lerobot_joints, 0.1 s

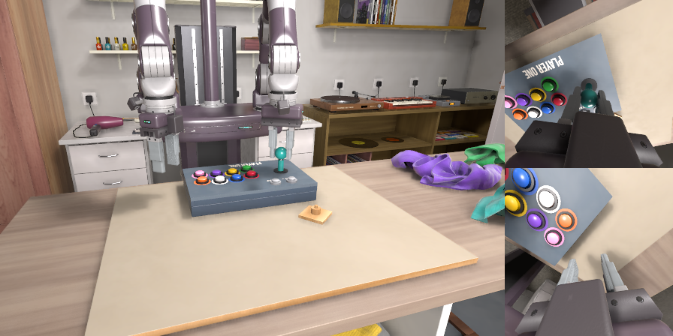R joints 0 1 41 99 0 39 -52, 396 -186 105, 0 0 -100, 79 -62 0, 45. L joints -15 13 24 106 -1 38 165, 404 97 108, -1 1 -100, 51 86 0, 31. Torso joints 687. Base. Camera 1133 -192 353, -90 26 -34, 28 96 0
{"right_j1.pos": -0.4, "right_j2.pos": 0.6, "right_j3.pos": 41.2, "right_j4.pos": 99.3, "right_j5.pos": 0.3, "right_j6.pos": 38.7, "right_j7.pos": -51.8, "right_grip.pos": 48, "left_j1.pos": -15.3, "left_j2.pos": 13.0, "left_j3.pos": 23.6, "left_j4.pos": 105.8, "left_j5.pos": -0.5, "left_j6.pos": 37.6, "left_j7.pos": 164.9, "left_grip.pos": 33, "t1.pos": 686.6, "forward.pos": 0.0, "left.pos": 0.0, "turn_left.pos": 0.0}

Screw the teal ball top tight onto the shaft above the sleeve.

{"right_j1.pos": -0.4, "right_j2.pos": 0.6, "right_j3.pos": 41.2, "right_j4.pos": 99.3, "right_j5.pos": 0.3, "right_j6.pos": 38.7, "right_j7.pos": -51.8, "right_grip.pos": 48, "left_j1.pos": -15.2, "left_j2.pos": 13.1, "left_j3.pos": 23.6, "left_j4.pos": 105.7, "left_j5.pos": -0.2, "left_j6.pos": 37.7, "left_j7.pos": 152.8, "left_grip.pos": 27, "t1.pos": 686.6, "forward.pos": 0.2, "left.pos": 0.0, "turn_left.pos": 0.0}
